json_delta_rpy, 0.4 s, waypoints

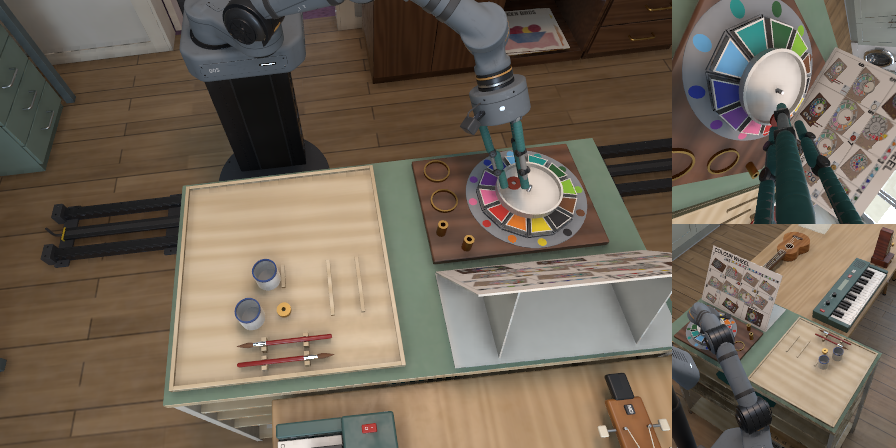R 551 601 96, 53 25 -81, 8 94 34, 34. Base. Camera 1062 241 880, -50 -1 -87, 9 99 -7

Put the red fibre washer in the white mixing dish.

{"arm": {"position": {"x": -4.5, "y": 40.6, "z": -12.4}, "rotation": {"roll": -2.7, "pitch": -3.2, "yaw": 3.7}, "grip": 0.26}, "base": {"forward": 0.0, "left": 0.8, "turn_left": 0.0}}
